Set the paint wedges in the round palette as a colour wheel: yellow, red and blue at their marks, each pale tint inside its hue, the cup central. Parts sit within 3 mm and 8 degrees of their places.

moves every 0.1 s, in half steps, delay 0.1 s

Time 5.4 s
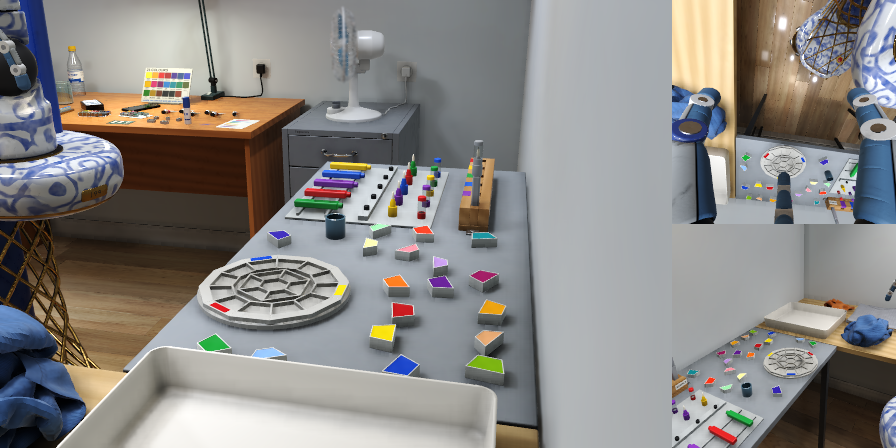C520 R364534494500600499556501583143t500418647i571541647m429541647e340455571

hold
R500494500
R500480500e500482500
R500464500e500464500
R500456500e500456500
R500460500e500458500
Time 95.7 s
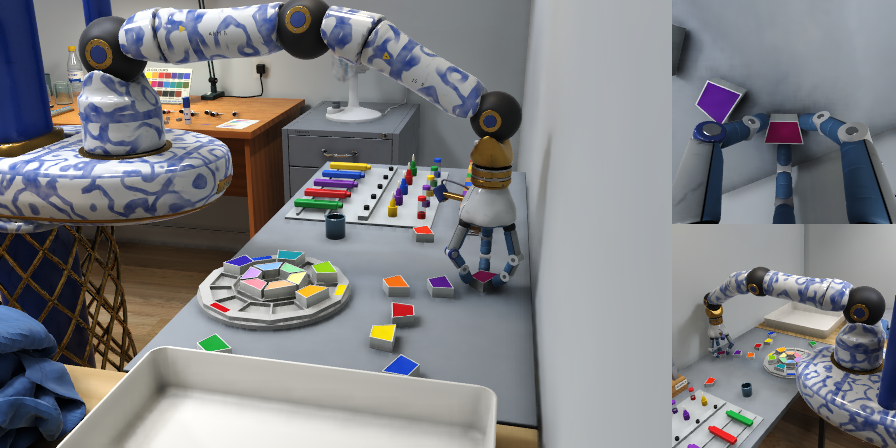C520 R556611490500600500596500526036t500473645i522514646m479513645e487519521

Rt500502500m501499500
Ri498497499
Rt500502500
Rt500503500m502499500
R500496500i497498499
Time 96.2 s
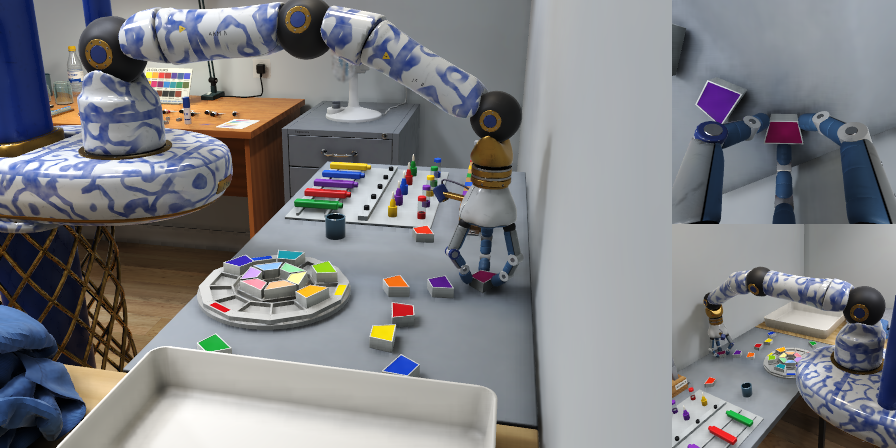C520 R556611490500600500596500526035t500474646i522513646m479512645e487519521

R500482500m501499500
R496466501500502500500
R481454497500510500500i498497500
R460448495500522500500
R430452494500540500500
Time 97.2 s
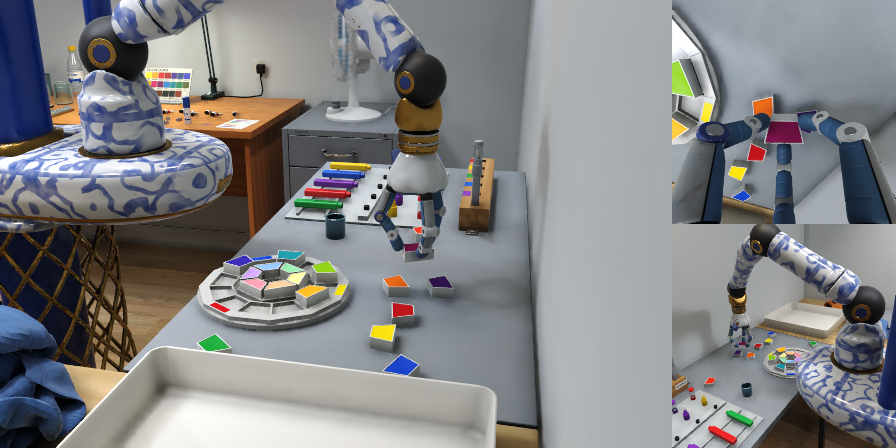C520 R521597487501600500591499458035t500474646i522513646m480512645e475482529

R374500486500572502500
R372500486500574502500
R374498488500574502500e470466501
R376498485501574504500
R376500485500574502500
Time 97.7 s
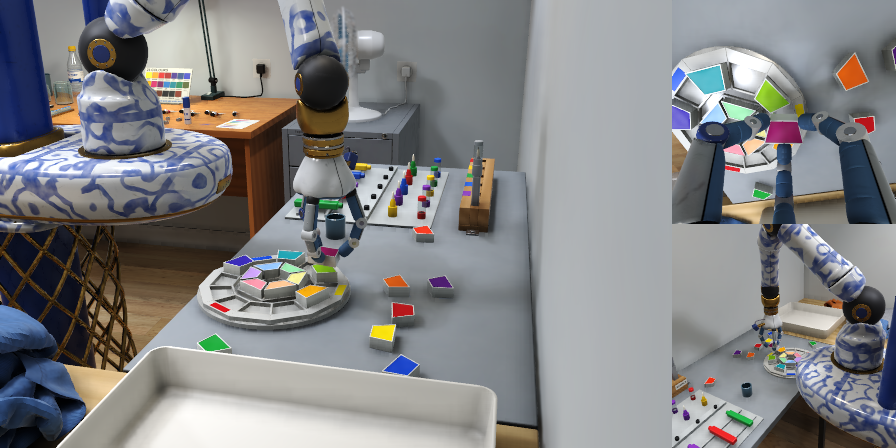C520 R490597483501600500550499413035t500474646i522513646m480512645e467472529

R376500485500572502500
R380500489500568502500
R395502490498560502500
R419508492500546502500
R448516495500530502500
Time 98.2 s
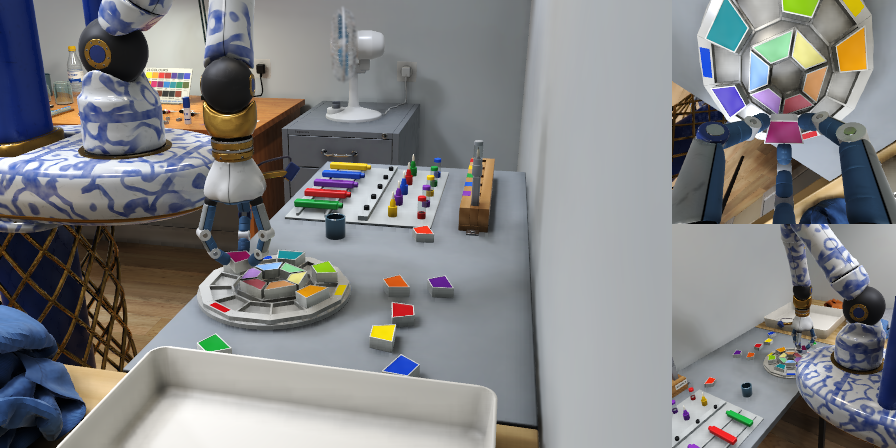C520 R457598480501600500486500401035t500474646i522513646m480512645e456464520

R475522496500516502500i498497499m501500500
R492522499
R500512500
R500504500
hold
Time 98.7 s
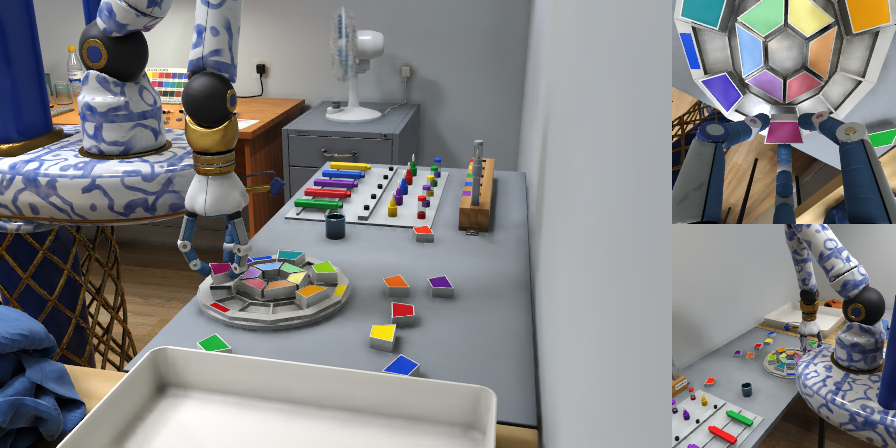C520 R454602480500600500479500402035t500474646i522513646m480513646e457466516

hold
R498506498500502500500
R498514498500504500500
R498518498500504498500
R498520500e505512483
R498518500m500498500e508514486
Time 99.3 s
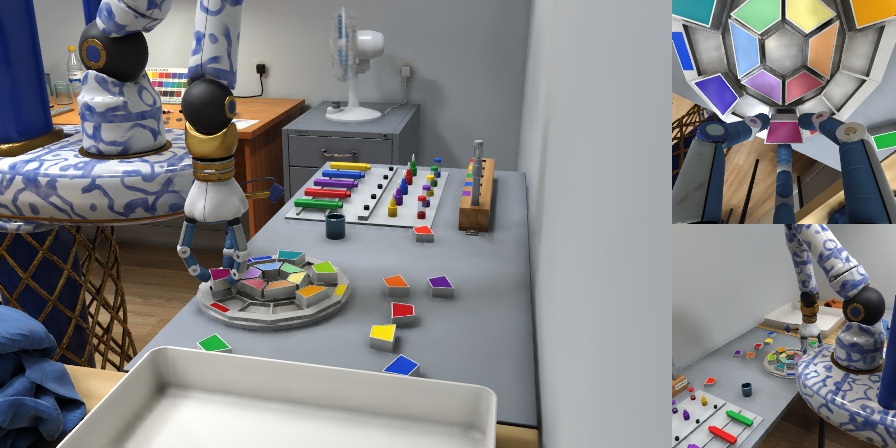C520 R453605480501600500477500403035t500474646i522513646m480513646e458469512

R502516500t500502499i498498499m500499500e506512487
R500510500t500501500i499499500e502506489
R500506500t500499500i501500500m500501500e501504494
Rt500499500i501501500m499501500e499502496
Rt500498500i502501500m498502500
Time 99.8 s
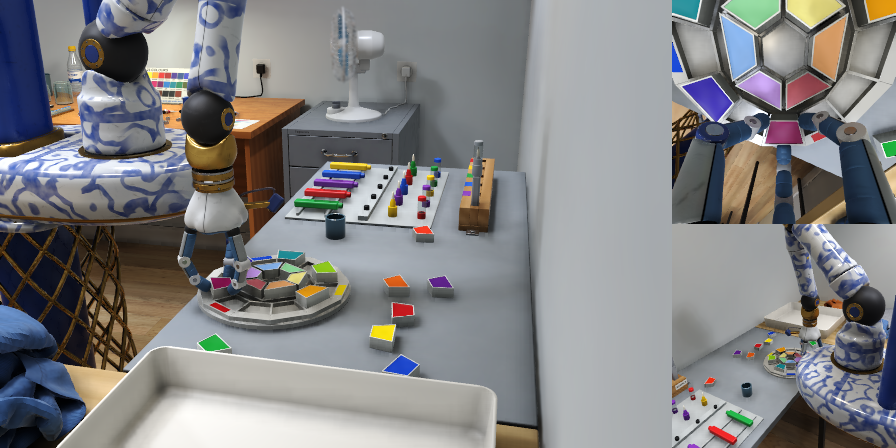C520 R453608480501600500477500403036t500473647i523513647m479512646e459470510

Rt500498500i502501500
hold
R500496500m498501500
R500482500m498501500
R502466498500502500500t500497500i502501500m496502501
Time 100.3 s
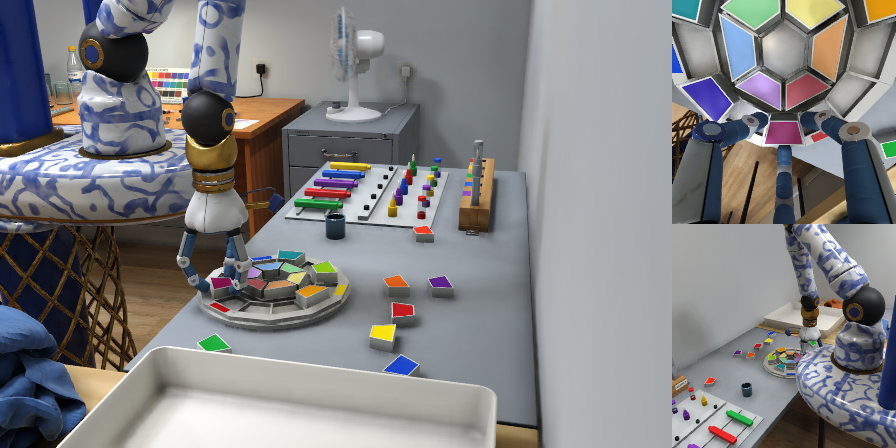C520 R454607480501600500477500403042t500471647i525515647m476514646e458469511

R512458488498508502500i503501500m496502501
R528458475497518505500t500497500
R551476456493534505500i502501500m498501500
R569494439487546506500
R581500429485554507500
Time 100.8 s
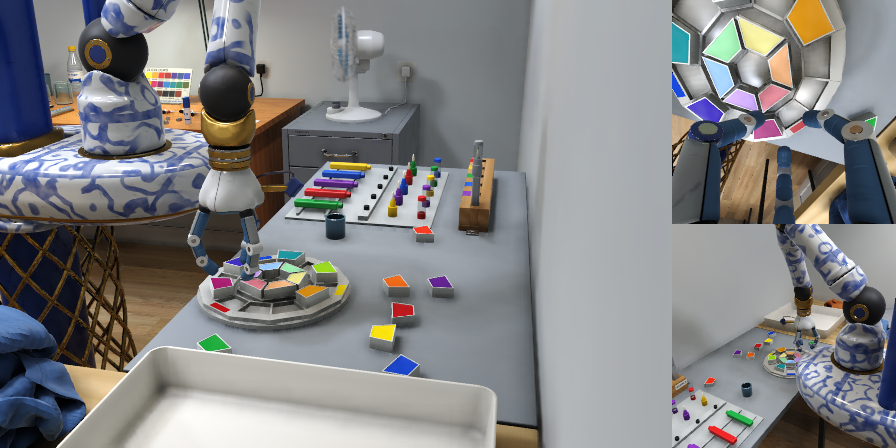C520 R464599470497600495454494411049t500468647i528516647m473516647e466472524

R588500424483558505500
R592500421480558503500
R593502419480560501500
R591502419477560498500e549600502
R591502419477558498500e539602489
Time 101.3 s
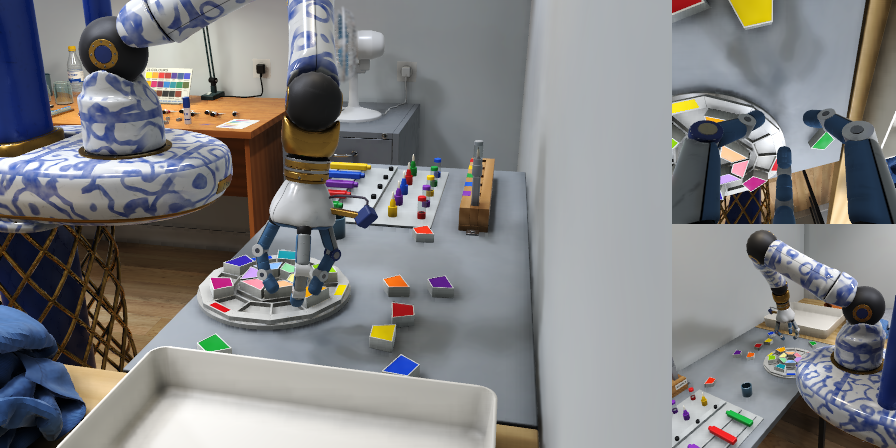C520 R485599451487598484418481446049t500468647i528516647m472516647e480491529

R591502419477556496500e526598473
R589502419475556494500
R584502422474554492500
R577504430476548492500
R558514447483536493500
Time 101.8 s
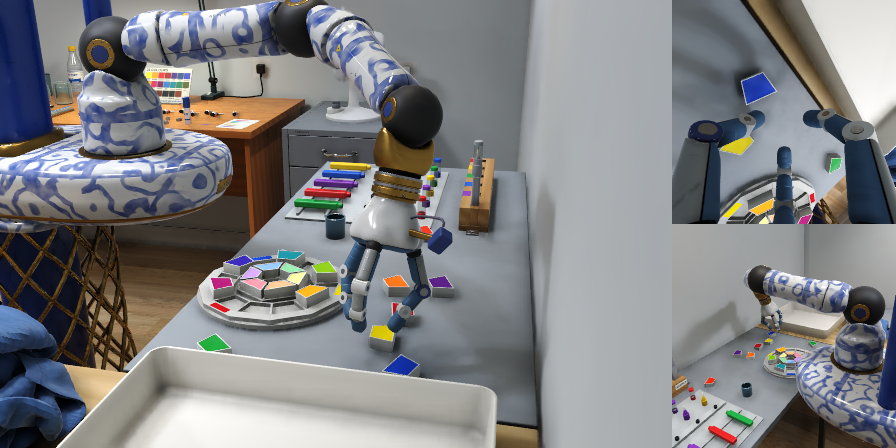C520 R511599428477593471403477503049t500468647i528516647m472516647e485522515

R537524465489524494500
R517528481
R505528491
R502518498499500496500
hold
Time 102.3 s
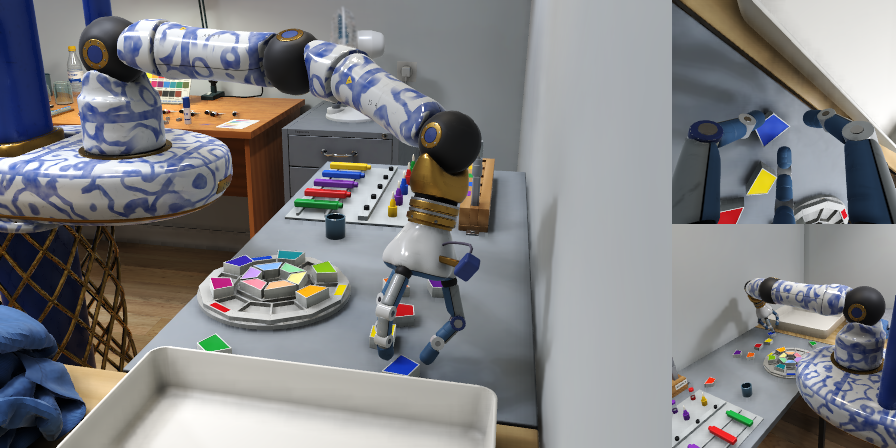C520 R516605423476592469403480515049t500468647i528516647m472516647e482530506

hold
hold
R496506499500496500500
R491514497500494500500
R494520499
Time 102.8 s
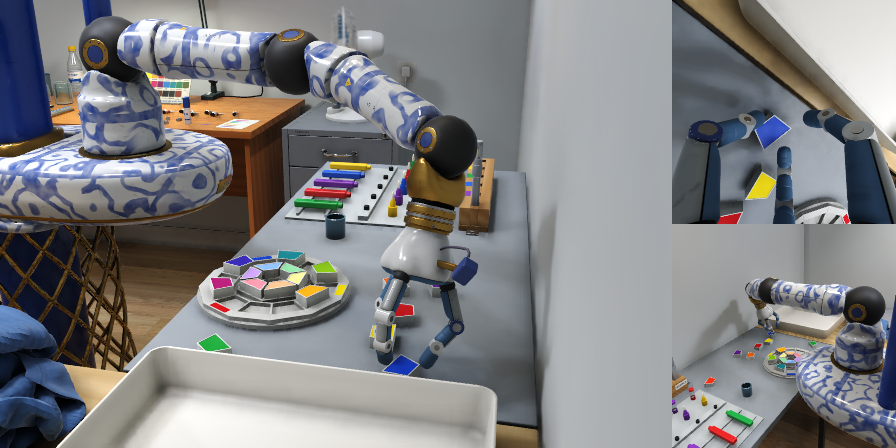C520 R515606423477592469403481513049t500468647i528516647m472516647e483530507

R498520500t500503500i497499500m502498500
R500516500t500502499i497499499m502498499
R500510500t500504499i495497499m505497499
Rt500501500i500499500m501500500
R500502500t500503500i497498499m504498499
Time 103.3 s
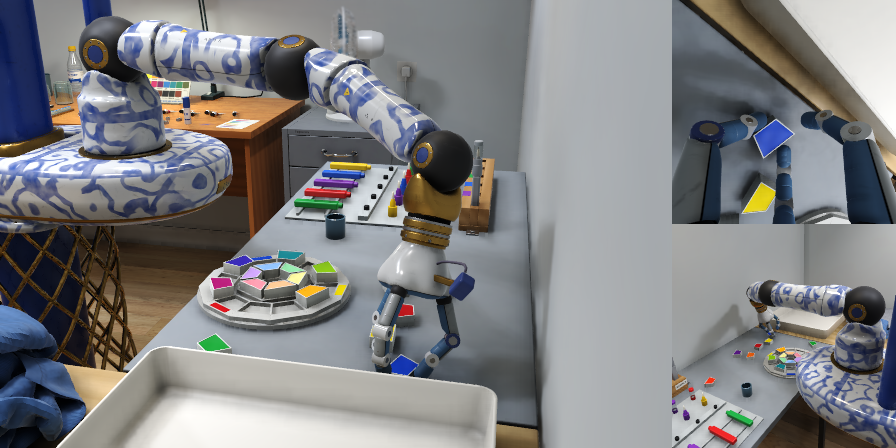C520 R515610423478592468403481512042t500471646i525514646m476514646e483533507

Rt500500501i499500501m500500501
Rt500504501i497498501m503498501
Ri497498501m503498501
Rt500505500i496497500m504497500
Rt500502499i498499499m503498499
Rt500504498i496498498m505497498
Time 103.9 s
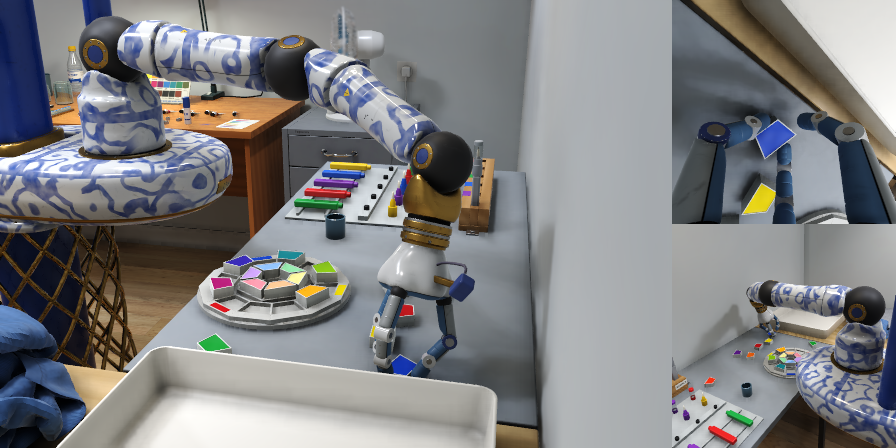C520 R515611423478592468403481512035t500474647i521512647m478513647e483533507

hold
Rt500506499i496498499m506495498
Rt500505499m505494498
hold
hold
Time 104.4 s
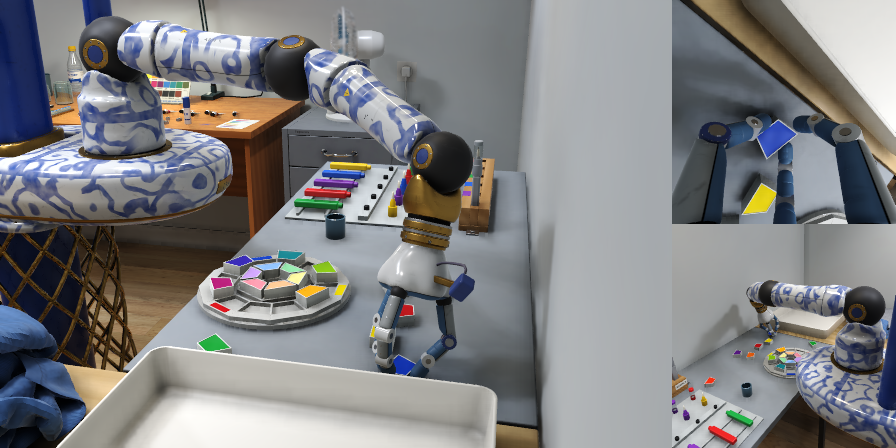C520 R515611423478592468403481512030t500475647i517510645m480514647e483533507

R500482500
R498464502500498502500
R495450509503486506500
R489448516508470511500
R482456527516448520500e511458541
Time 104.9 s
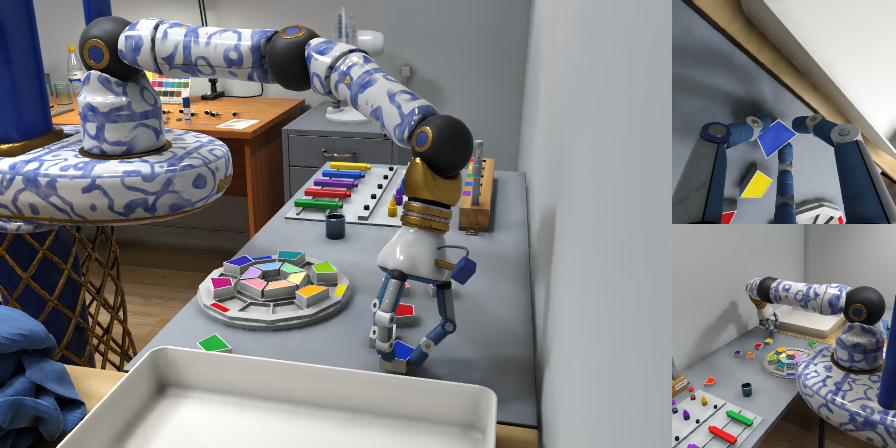C520 R514602424478592468403478505030t500475647i516509645m480514647e484525511

R474470539521430527500e512460547
R471484546526418530500m503493498
R468494550528410532500
R466498551528406534500
R469500552530404533500
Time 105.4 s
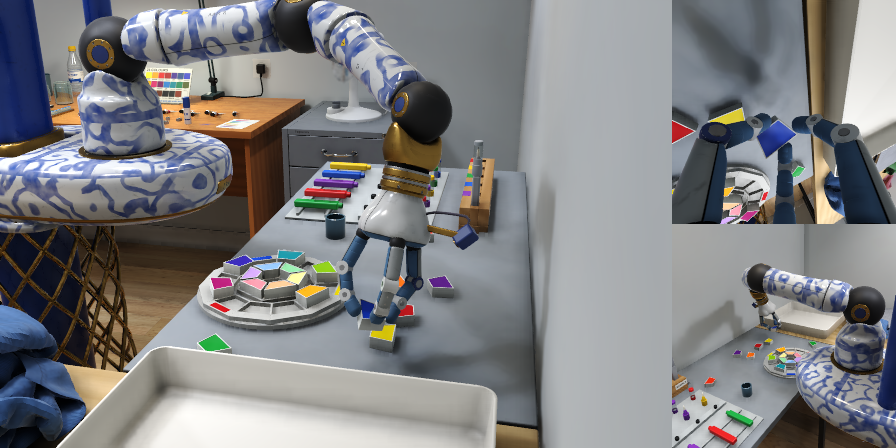C520 R507597435476593471434463435030t500475647i516509645m479513647e486512524

R469500552530406531500
R468500550530406531500e490452526
R469498552532406531500e487452521
R469500552534406531500e484450515
R466500551533406529500e481450509
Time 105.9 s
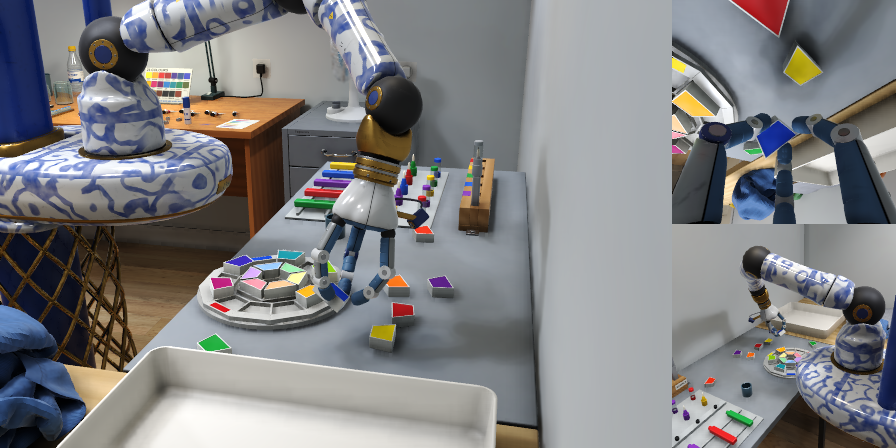C520 R498597450474593475521480404030t500475647i516509645m479513647e483498530

R468500550533406527500
R468498550533406527500
R468498550533406527500
R468500550533406527500
R468498550535406524500
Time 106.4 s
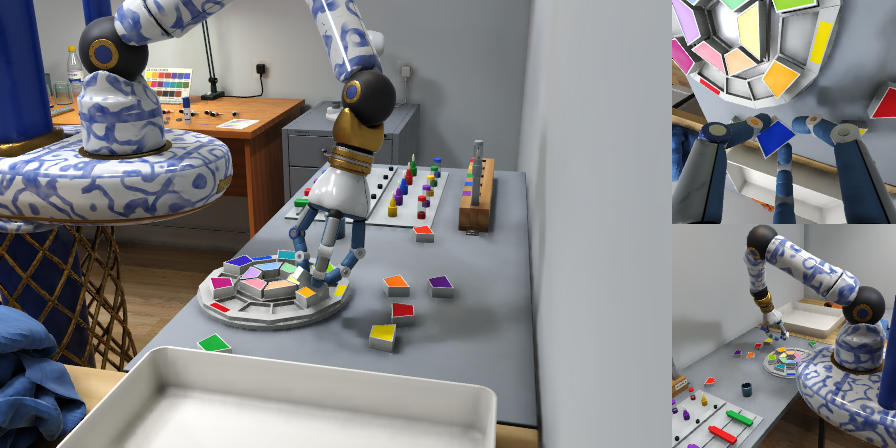C520 R490597464472593478589517458030t500475647i516509645m479513647e476484531

R468498550537406524500
R468500550535406524500
R469500552534406522500
R469498552536408522500e474470490
R468498550538408522500e474474488
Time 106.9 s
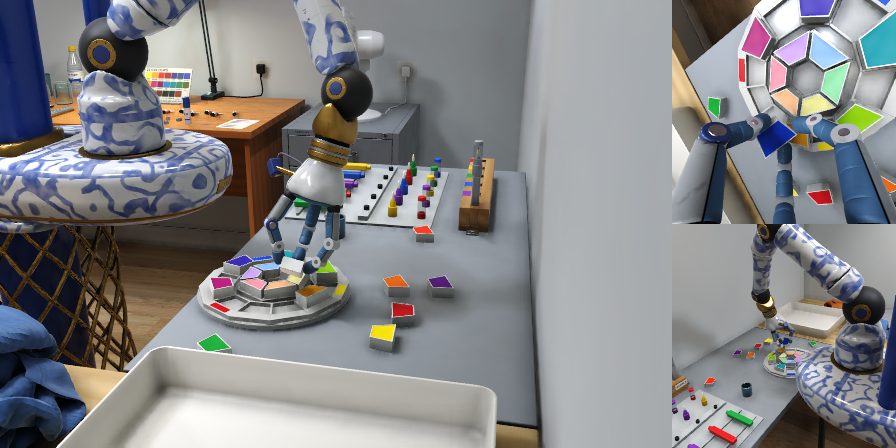C520 R481597478469593481579536550030t500475647i516509645m479513647e468473528

R468500550538406520500e473474486
R468500550538408518500
R468500550538406518500
R468500550538406518500
R468498550538408518500
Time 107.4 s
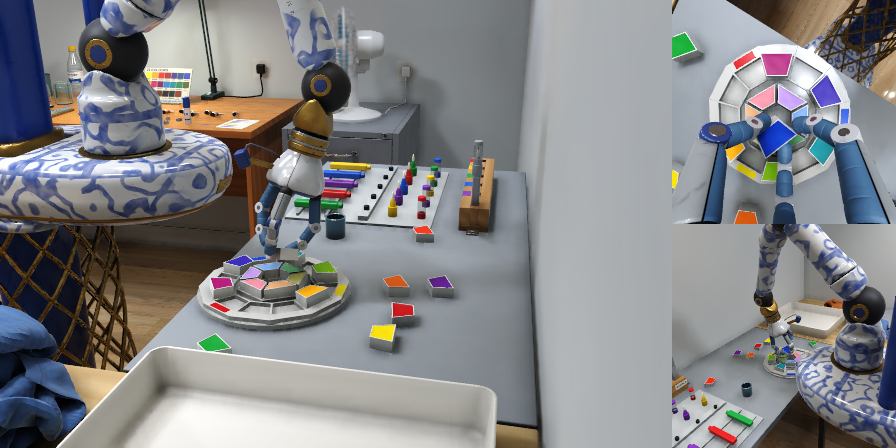C520 R472597492467593485501516599030t500475647i516509645m479513647e461467524

R470498548537414516500
R473500541535422512500
R479506530526440510500
R487512520517462507500
R494518511509482505500
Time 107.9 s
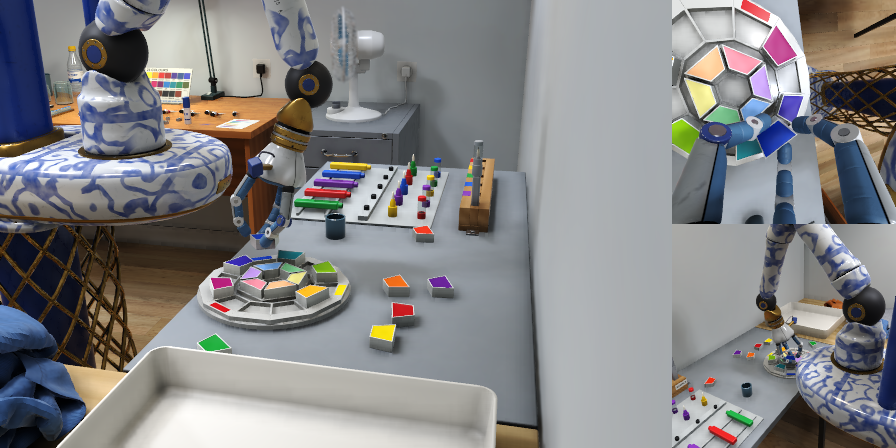C520 R466598503466593488439487578030t500475647i516509645m479513647e457465521

R498520502
R500512500
hold
hold
hold
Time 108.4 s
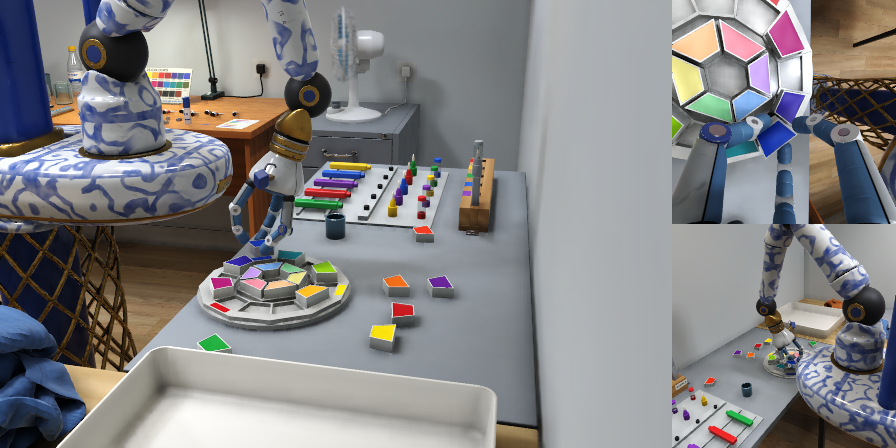C520 R465601504465593489433483572030t500475647i516509645m479513647e459467520

R500506500502496498500
R500514500502494498500
R500518500
R502518500
R500516500500500498500e513512506
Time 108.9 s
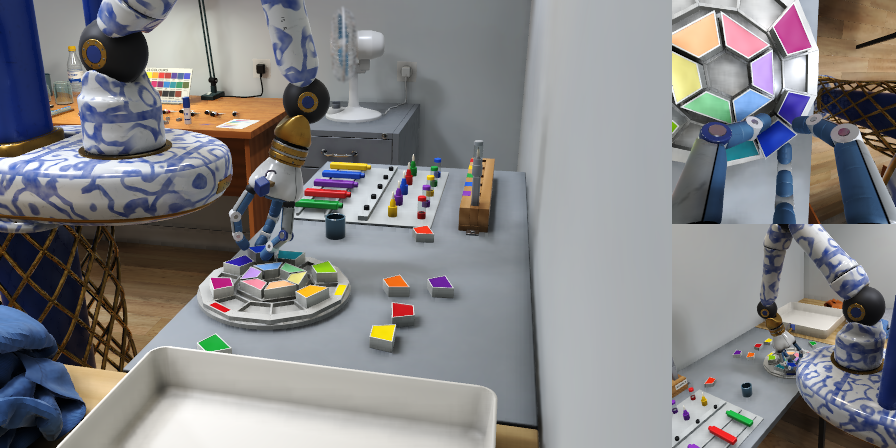C520 R465605504466593489431483570030t500475647i516509645m479513647e462469519

R500514500t500504499m503495499
R500510502t500501500m501498500
Rt500499500m499500500
Rt500498500i501501500m499501500
Rt500498500i502501500m498501500
Rt500498500i503502500
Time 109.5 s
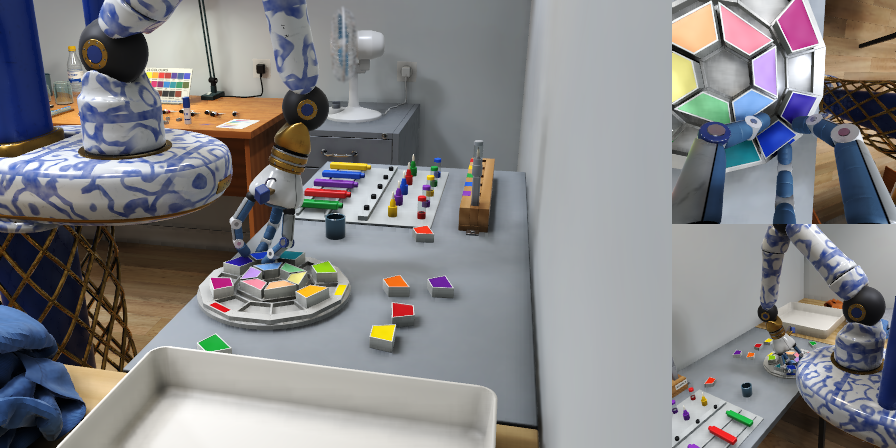C520 R465607504467594489431484570035t500473647i518510645m477515647e463471520

hold
R500498498i503502501
R500484498
R502466502t500498500i503502501m498500500
R516462509498506498500t500496499i506503500m496501499
R531468517497516494500i506503500
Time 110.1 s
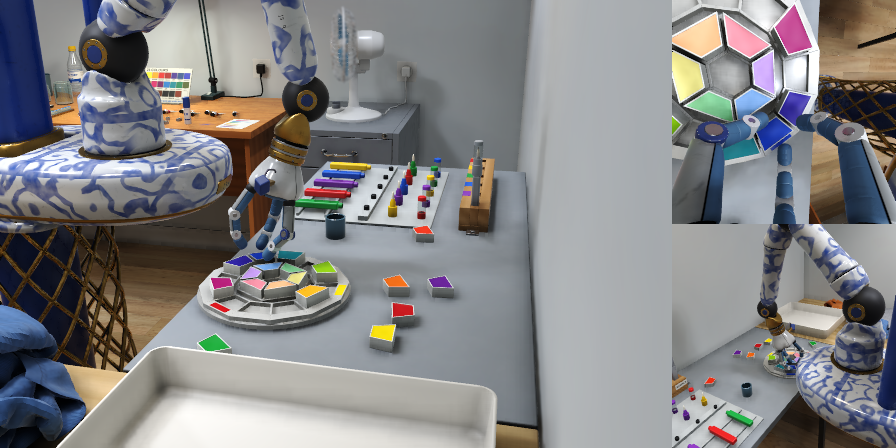C520 R466602505467594489431484571039t500471647i521512646m476515647e461468520

R558480528494526489500t500498500i505503501
R578492539491536485500
R594500548493542483500
R600502551493546483500
R603500553493548483500
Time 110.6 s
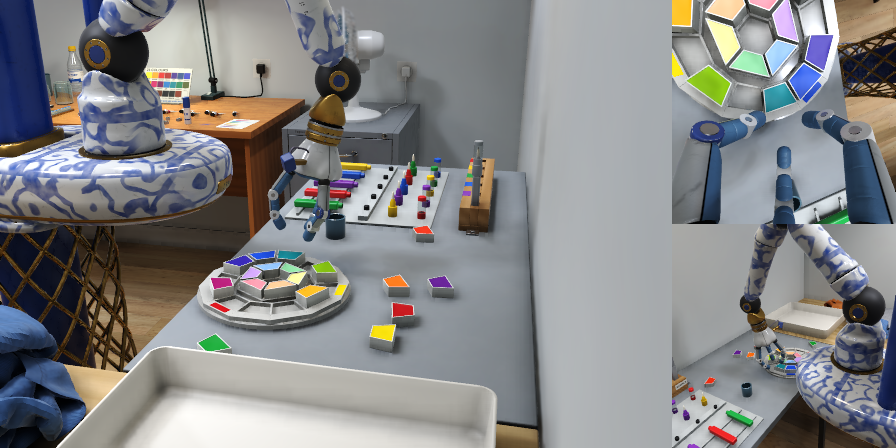C520 R488599516476597492459498591047t500469647i527516647m472516646e463468527

R603500555495548481500
R603500553497548480500
R602500551499548482500e527526538
R602500551499548482500e529530538
R602502551499548482500e528534534
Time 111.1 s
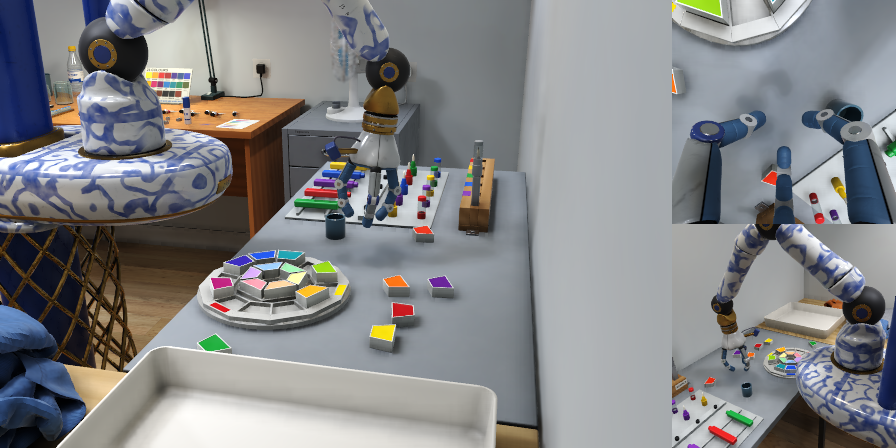C520 R517599531489599496504504600047t500469647i527516647m472516646e470475537

R596502548501546484500e526536530
R587504544502542486500
R565516533502532489500
R542530521503520491500
R522534508501510494500
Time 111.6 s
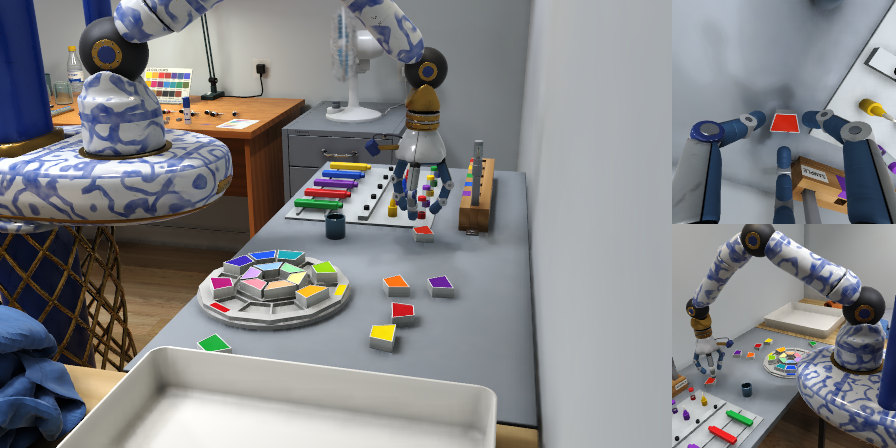C520 R538602541499600500538501593047t500469647i527516647m472516646e477486544

R506528501
R500516500
hold
hold
hold
hold
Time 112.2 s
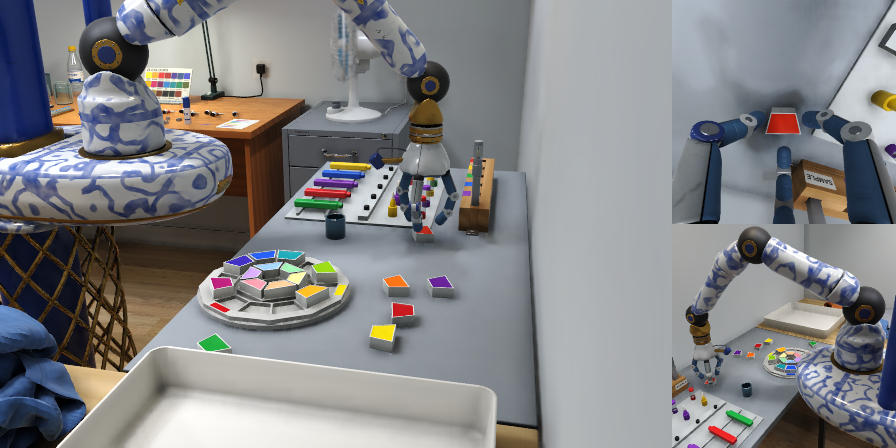C520 R539606542500600500539500592047t500469647i527516647m472516646e479488544

R500504498500502500500
R502508498500504500500
R502516500
R500520500t500504500i497498500m502499500
R500516500t500503499i498498499
R500510500t500505498i494496498m505497498
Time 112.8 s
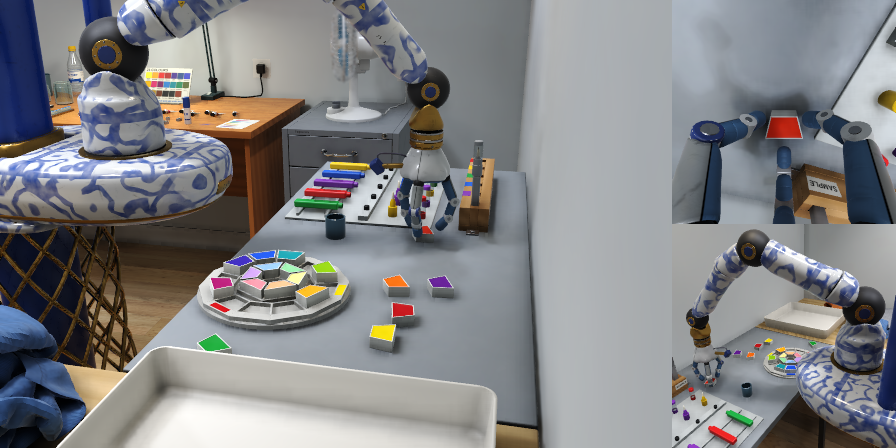C520 R539610542500600500540500592045t500470647i526515647m473516646e480491544

Rt500501500i499499500m503498500
Rt500503499i497498499m503498499
Ri497498499m502499499
Rt500504499i496498499m502499499
hold
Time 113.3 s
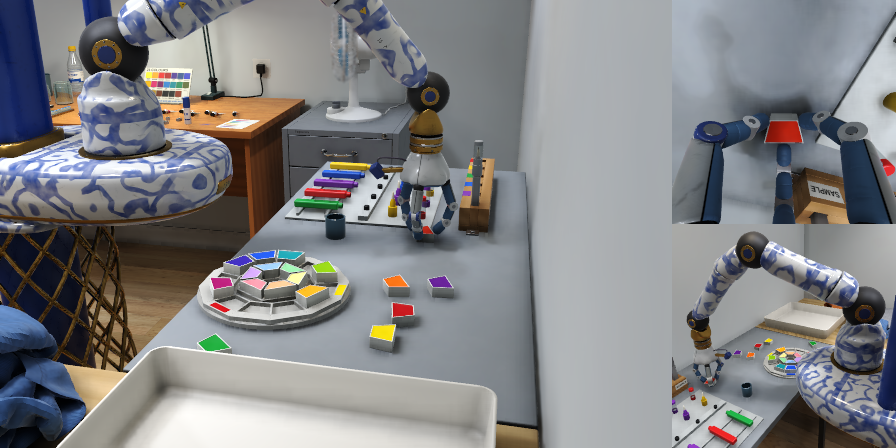C520 R539611542500600500540500592037t500473646i523513646m477513645e480492544

hold
R500482500i497497499m501499500
R498464498500502500500i497496499
R487452486500510500500
R472450470500520500500
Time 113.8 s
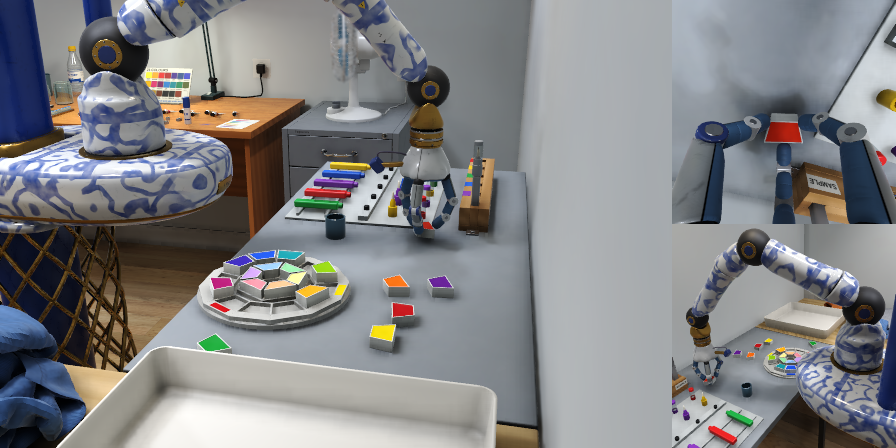C520 R538606541500600500542500591035t500474646i522514646m479512645e478487544

R452454447500538500500
R435466428500552502500
R422480414500560502500
R417494409500564502500
R413498408500566502500e473470474
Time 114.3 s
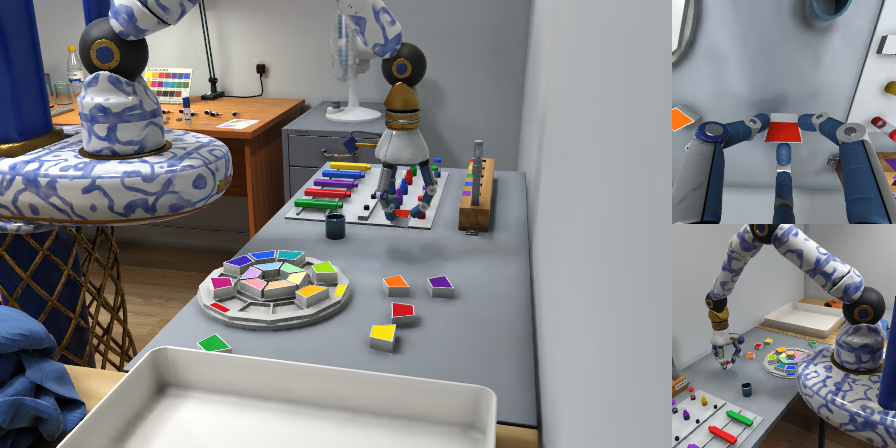C520 R522597523501600500576499565035t500474646i522514646m479512645e468473536

R415500407498566500500e475474474
R415500407498568500500e478478465
R413500408500568502500
R415498407500566502500
R415500407500566502500
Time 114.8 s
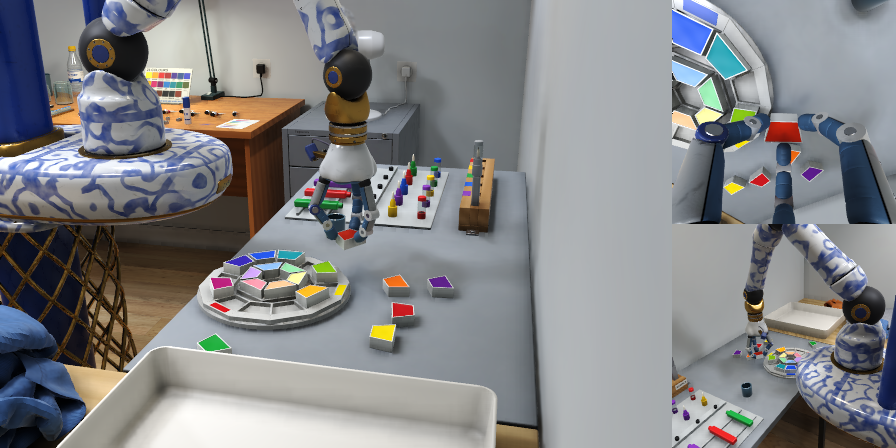C520 R501597501501600500599499512035t500474646i522513646m479512645e463468529

R415500407498566500500i498495499m501500500
R415500407498566500500
R420498415500562502500
R430500423500556502500
R445508441498544500500
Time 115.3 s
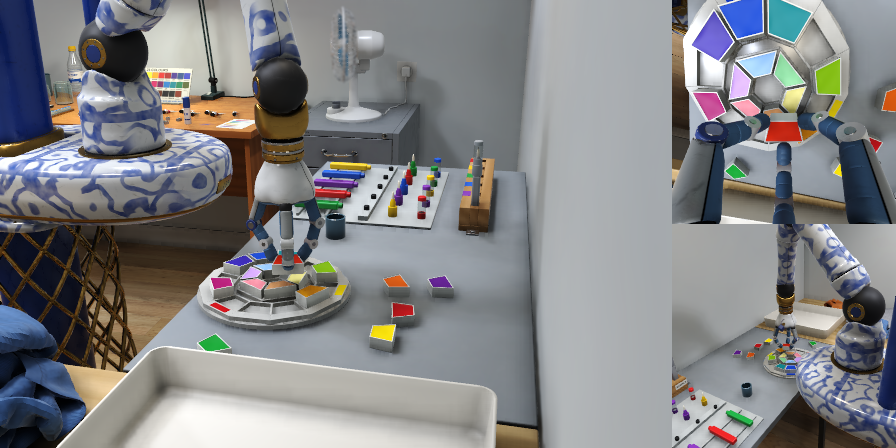C520 R475597473500600500585500447035t500474646i522513646m479512645e456466512

R462516460498528500500
R482520481500512502500
R495520495500504502500
R500512502
R500504502
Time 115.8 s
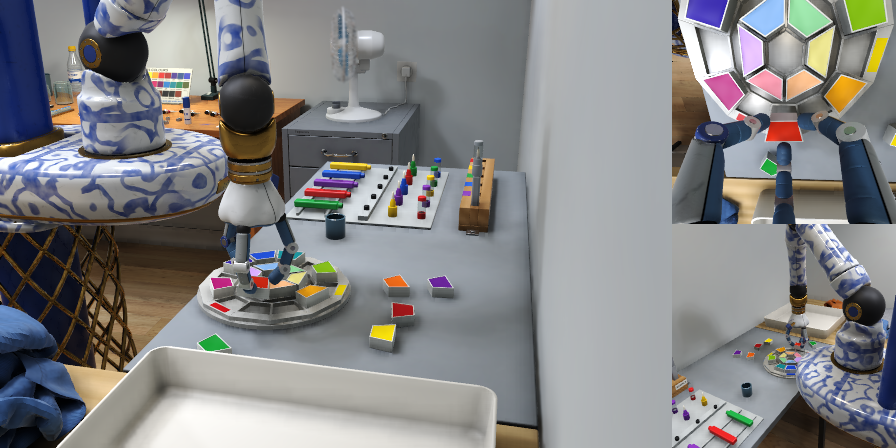C520 R468602466500600500574500432035t500474646i523513646m479512645e456470507

hold
hold
R500504500490502500500
R498510500482504499500
R500516500486502498500
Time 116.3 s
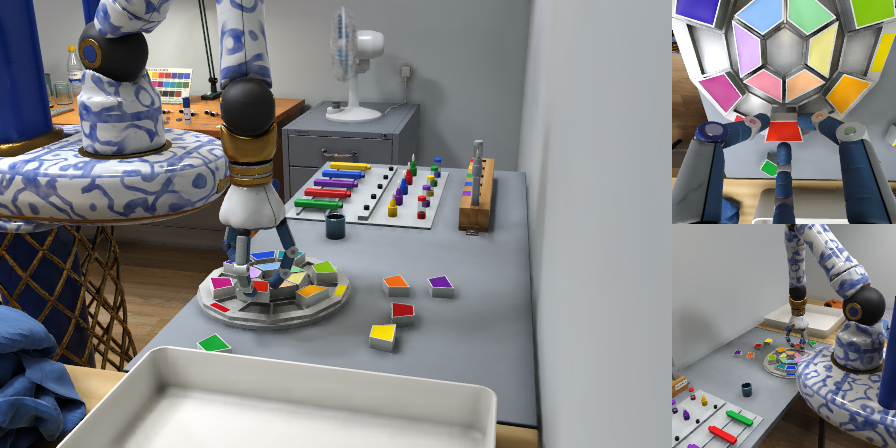C520 R468603466500600493573495431035t500474646i523513646m479512645e457470509

R500520500i496497498
R500520500500500500500
R500516500i497498499
R500510500t500501500i500499500
Rt500499500i501500500
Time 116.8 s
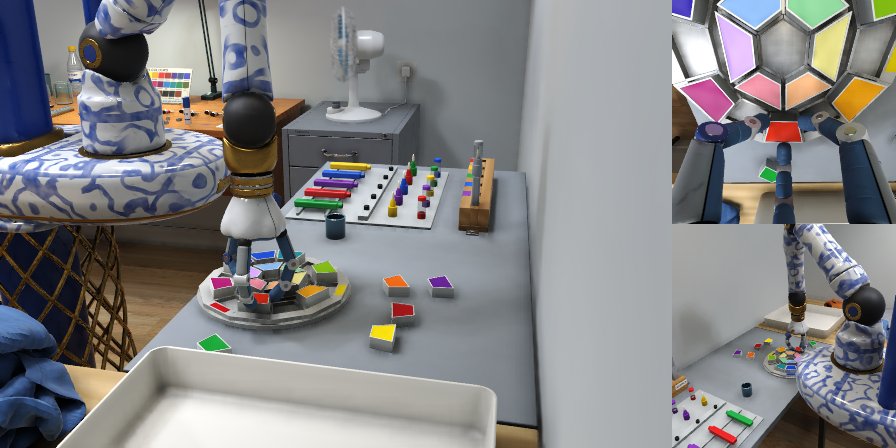C520 R468608466500600491573494431035t500474646i522513646m479512645e458472506

R500502500t500498500i502500500m499501500
Rm498501500
Ri501500500
Rm499500500
R500496500i501501500
R500482500t500499500m499501501e501492518
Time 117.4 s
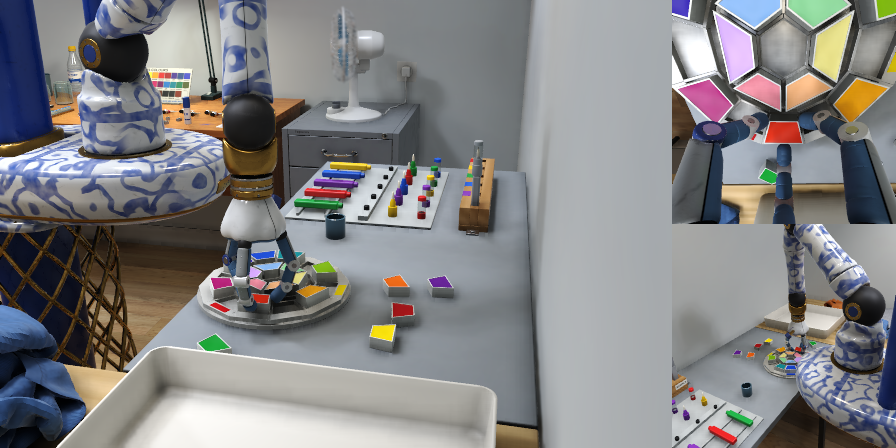C520 R468608466500600491573494431039t500472646i524513646m478513645e458472506

R502468500500502500500t500496500i503502500m496503501
R515460503498510498500i504502500m495503501
R532462509495522497500
R555476515493540495500m497501501
R576492517491554494500
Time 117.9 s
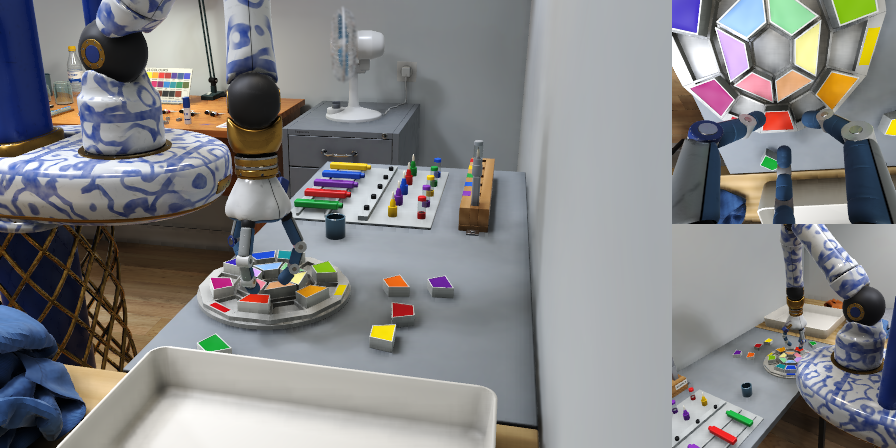C520 R473599467501599489563491423048t500468646i528516646m473516646e461469518

R591500521488562490500
R598500523487568486500
R598500525487570484500
R598500523489570484500
R600500523488570480500
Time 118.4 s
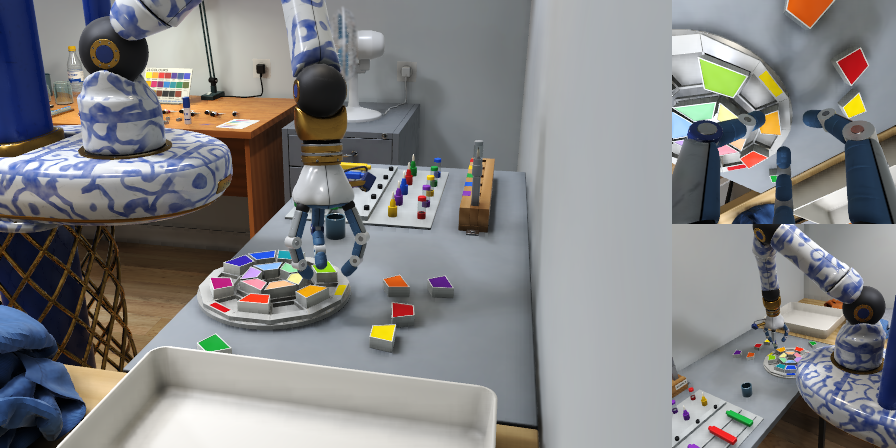C520 R499599473502598478506478403049t500468646i528516646m472516647e475482541

R600500523488568478500
R600500523488568478500
R598502523490566475500
R593502522490564475500e519582551
R583502520490556475500e515578540
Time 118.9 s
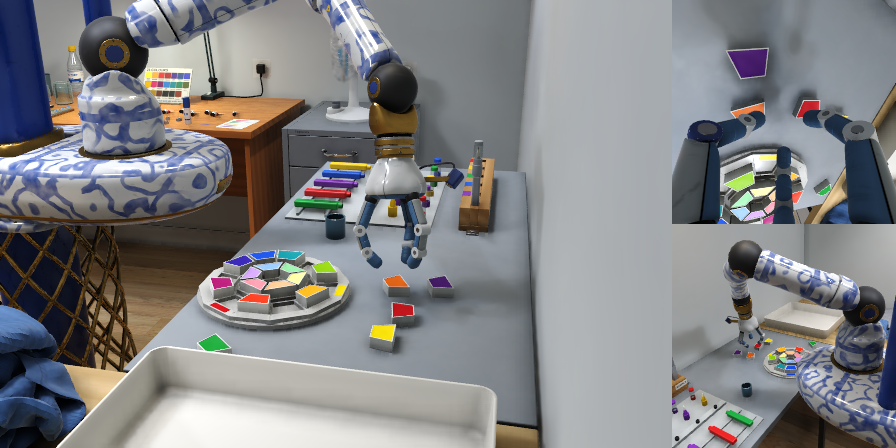C520 R526599479503594467443475422049t500468646i528516646m472516647e483503559

R564512515493542481500
R540522509496528487500
R521526502499514492500
R506526501499504496500
R498516498
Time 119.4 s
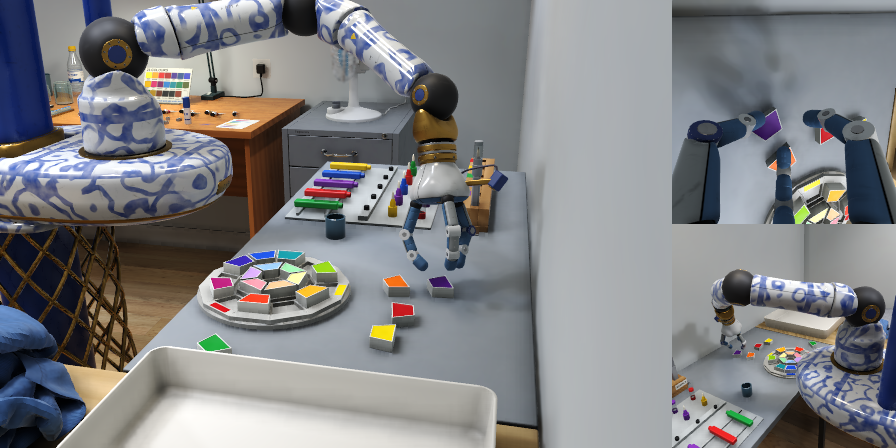C520 R539604482504592462420480444049t500468646i528516646m472516647e485515562

hold
R500500500
hold
hold
R498506498500502500500
R498514498
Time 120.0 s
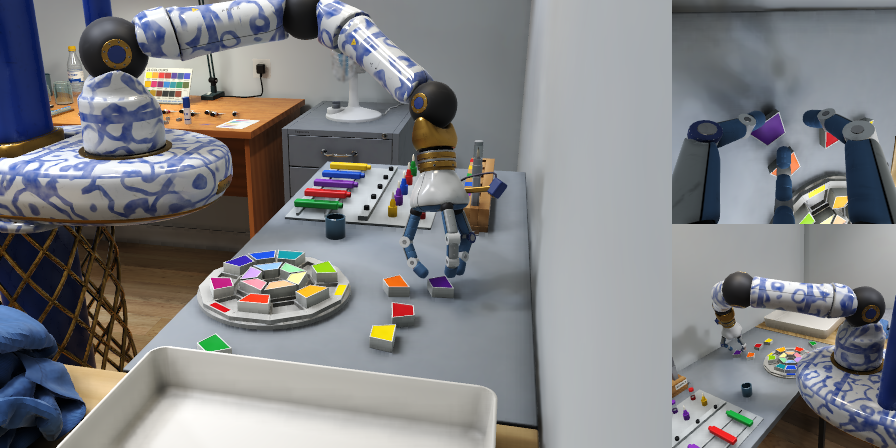C520 R538605482505592461420480443049t500468646i528516646m472516647e485515562

R498520498
R500522500t500502501i498499501m503499500
R500516500t500504501i496498501m504498500
R500510500t500501500i499500500m501500500
Rt500504499i494497498m506497498
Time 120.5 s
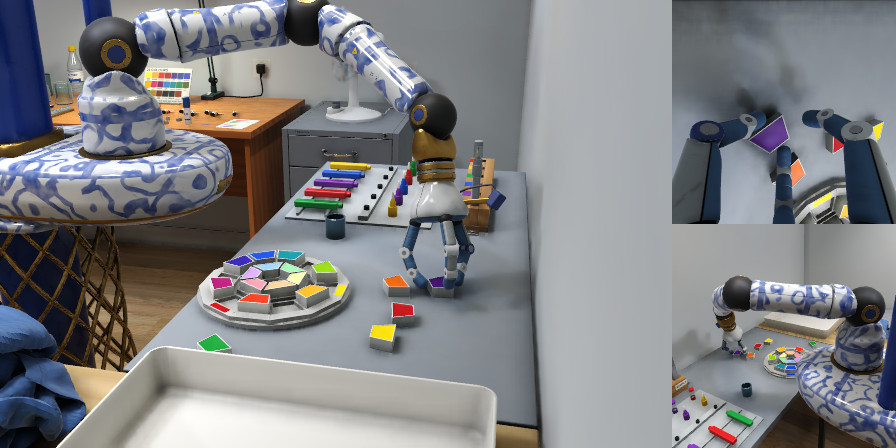C520 R538610482504592461419480444046t500470647i527515647m474515647e486518561

Rt500501500i498499500m501499500
R500500500t500503500i498499500m502499500
Rt500504501i497498501m503498501
Rt500505500i496498500
Rt500501500i496498500m501499500
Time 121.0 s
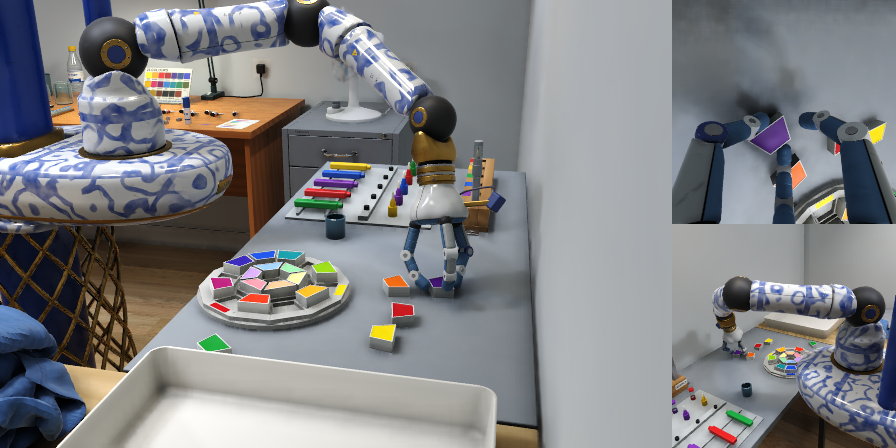C520 R538611482504592461419480444038t500473647i523513647m477514647e486518561

Rt500503498i497498498m504497498
Rt500504498i497498498m505496497
Rt500506498i496498498m506495497
Rm505495498
Rm504495499
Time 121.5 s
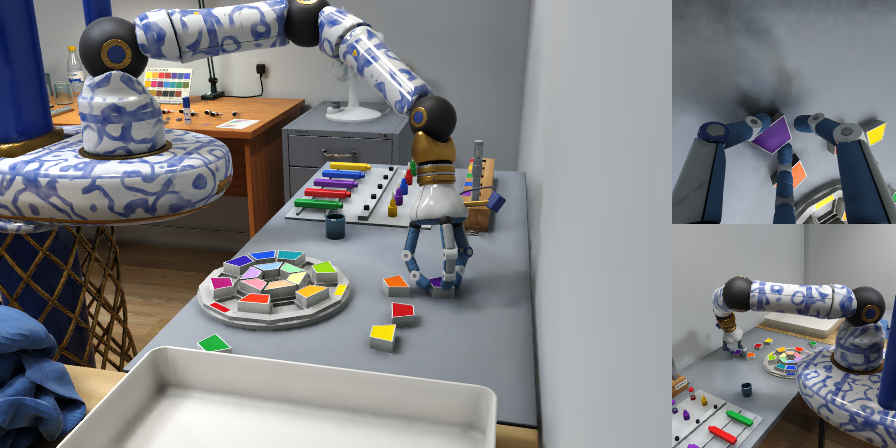C520 R538611482504592461419480444032t500475646i518510645m479514646e486518561

hold
hold
R500482500
R496464501
R486452502503488504500
